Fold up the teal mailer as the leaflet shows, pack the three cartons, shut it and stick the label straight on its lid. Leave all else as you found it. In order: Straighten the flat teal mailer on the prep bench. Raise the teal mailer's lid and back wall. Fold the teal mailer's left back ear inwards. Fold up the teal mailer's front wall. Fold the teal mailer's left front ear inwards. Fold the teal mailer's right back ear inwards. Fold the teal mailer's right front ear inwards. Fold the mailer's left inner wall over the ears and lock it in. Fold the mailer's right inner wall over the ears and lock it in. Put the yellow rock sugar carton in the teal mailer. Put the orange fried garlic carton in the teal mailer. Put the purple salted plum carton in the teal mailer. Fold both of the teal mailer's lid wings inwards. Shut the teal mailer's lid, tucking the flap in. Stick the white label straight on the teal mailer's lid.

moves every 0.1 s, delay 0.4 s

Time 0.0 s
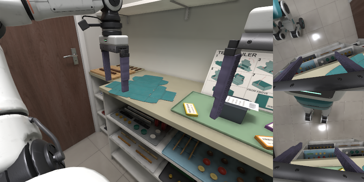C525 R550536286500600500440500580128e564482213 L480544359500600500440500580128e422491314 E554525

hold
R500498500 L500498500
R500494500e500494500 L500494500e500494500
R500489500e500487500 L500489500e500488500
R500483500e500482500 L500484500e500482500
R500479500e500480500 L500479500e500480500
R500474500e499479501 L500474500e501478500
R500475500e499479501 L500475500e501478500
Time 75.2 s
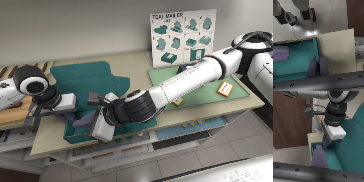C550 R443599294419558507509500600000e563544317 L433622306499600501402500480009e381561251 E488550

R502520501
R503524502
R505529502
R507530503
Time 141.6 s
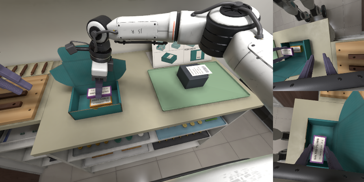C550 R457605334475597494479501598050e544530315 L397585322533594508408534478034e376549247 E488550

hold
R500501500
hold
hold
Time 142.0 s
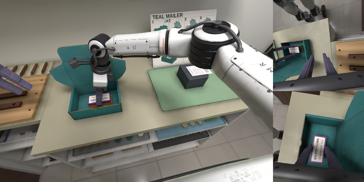C550 R456615334475597494478500598050e543536315 L397585322533594508409534478034e375549247 E488550

R500500501500500500514
hold
hold
hold
hold
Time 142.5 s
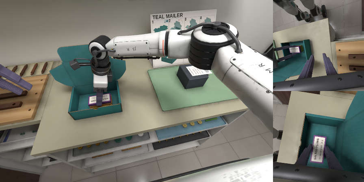C550 R456616334475597494478500598050e543536315 L397585322533594508409534478034e375549247 E488550

hold
hold
hold
R500495500
R500488500
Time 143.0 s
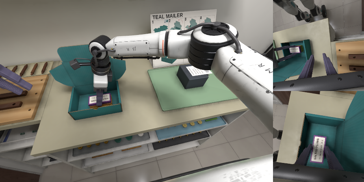C550 R456616334475597494478500598064e543536315 L397585322533594508409534478034e375549247 E488550

R501475500
R502461500500499500500
R511455502503494500470 L504497501500510503500e502491507
R526457504508487500500 L512492504500526510500e507478519
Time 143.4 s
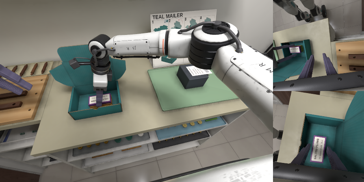C550 R456613334475597494478500598064e543535315 L397585322533594508409534478034e375549247 E488550

R539460506511482501500e543471501 L518487508501538515500e513466528
R546462507513478501500 L519485509501544517500e515459529
R546464508512478500500 L518484509501546518500
R543467511510482501500 L517484510500546518500e520457521
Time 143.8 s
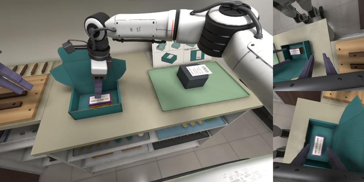C550 R462595335475597498469494595063e551524316 L400584323528596502404528496034e377545251 E488550

R537475520502492502500 L517485512500546517500e521455518
R528485531492506504500 L517483514500545517500e522463515
R519493539484518506500 L518488522500536514500e526477519
R512500544479525506500 L516493535500522508500e532487524
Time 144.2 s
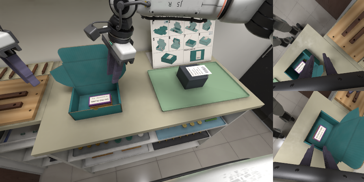C550 R481579339472596508442477578034e572515314 L408577327499600493420504560034e385528263 E488550

R508502540480524506500 L513498535500511503500
R505502528486518504500 L508500523
R502501515493511502500 L504500510501500500500
L501499503
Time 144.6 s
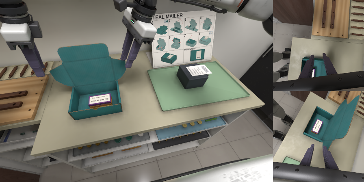C550 R490575356465593495463491592034e574519315 L415571338476597499462492592034e396516272 E488550

R500500501500501500500 L500500501
hold
hold
R498504500 L499503500499501500500
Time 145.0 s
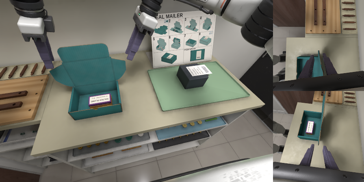C550 R491575363459591489480503598034e569522316 L417571344476597500465491593034e403516277 E488550

R496509500500499500500 L498506501498502500500
R492516500500498500500 L497511502497503500500
R490521500500498500500 L495516503496503499500
R489523498 L494521501494502499500
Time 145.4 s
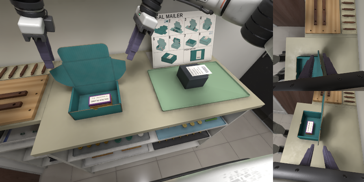C550 R491576364459591489480503598034e569523316 L417572344476597500465491593034e403516277 E488550

R490523497 L494524500494501499500
R492518498 L496519500495500499500
R495512498 L497512499
R498505499500500500500 L498505499499500500500
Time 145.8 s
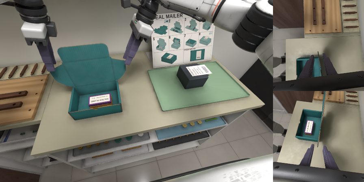C550 R487584363460591487478503597034e566527317 L415578345477597494469498595034e405520279 E488550

hold
R500500500
R500500500500500500466 L501500500500500500466
hold
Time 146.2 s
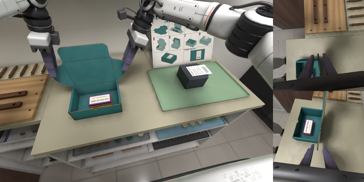C550 R485590362459591488478503597034e565529317 L414584345478597489469503595034e406523280 E488550

hold
hold
hold
hold
hold
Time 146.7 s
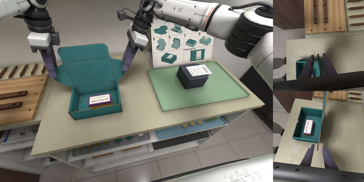C550 R485590362460591487478503597011e565529317 L414584345478597489469503595033e406523280 E488550

hold
R500500499500505500500 L500500499500496500500
R499500496500511499500 L501500497499491500500
R500499493499521499500 L504500494499483500500
R499499489499529498500 L506500492499476501500
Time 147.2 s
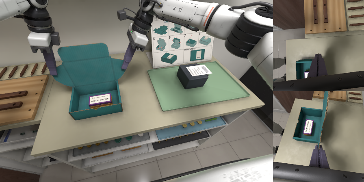C550 R485590362460591487478504597002e565529317 L414584345478597489469503595001e406523280 E488550

R497499487500534498500 L508500490499471501500e507500504
R495499486500536498500 L510500489499468501500e505500502
R493500485501536499500 L512500489500465501500
R492500485502536499500e491470495 L514500490502464501500
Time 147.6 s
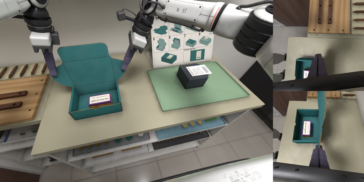C550 R485590360459591497501504600002e573526316 L415584343480597485451504587001e408524281 E488550

R490501485503535500500 L515501490503464501500
R489502486505534501500 L515502490505465500500e482500490
R489504486507534502500e470492501 L516504490508466499500e474500485
R488506486509533504500e465502503 L516506490511466499500e470502480
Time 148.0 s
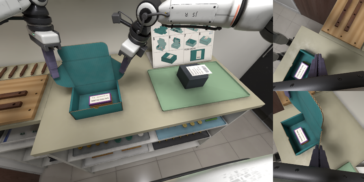C550 R483590354464591520553502585002e575515313 L419584338487597477415502553001e407524281 E488550

R490509487513529506500 L515509490515470499500e464503472
R492512487517524507500 L513512488519476499500
R495515488520517508500 L509515486523483500500
R498518489523509507500 L506519486526491502500
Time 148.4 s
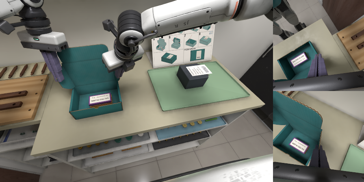C550 R479591348478587544589498546001e563510313 L426585334497599483400497503001e397524275 E488550

R501519490525504506500 L504521486526496503500
R502518492523501504500 L502520488524499504500
R501516494519500503500 L501517491520501504500
R501509497511500502500 L501510495511501502500
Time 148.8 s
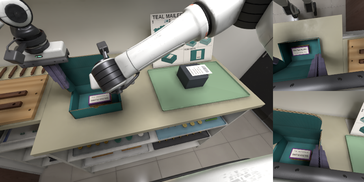C550 R476596342485567573598503517001e546514313 L431591329497599515404501472001e382527260 E488550

L501503499503501500500
R500501501
hold
L501500500500500500520
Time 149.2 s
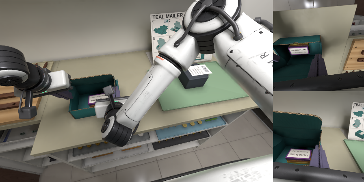C550 R477602339481538591598505518001e533527311 L432598324490588547404504472001e376532251 E488550

hold
hold
L500500500
L499499499
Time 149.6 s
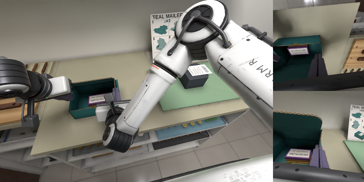C550 R477603339482537591598505518001e533527311 L432599324490587547404504472001e376532251 E488550

L500494497
L500487493
R500501501500499499500 L497478487500499499500
L490471481499496498500
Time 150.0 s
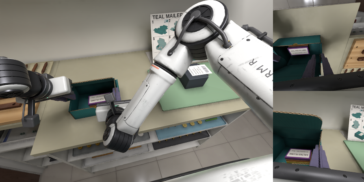C550 R477603339481537591598505518001e533527311 L432598324490587547404504472021e376532251 E488550

R501501500500499499500 L477468477498490495500e488486470
R501501500500499498500 L470466481497483492532
L478464500494472488500
R500501500500499499500 L491465520492463484500
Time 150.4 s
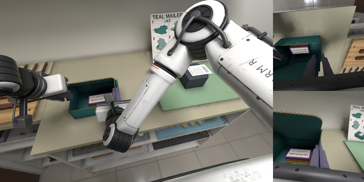C550 R477603339481537591598504519001e533526311 L431591319491588547405506471021e373529246 E488550

R501501501500498499500 L503467533490458483500
L513472534489455483500e530479547
R501500501499499499500 L530488526488454486500e538482550
L544504517486455489500e542492549
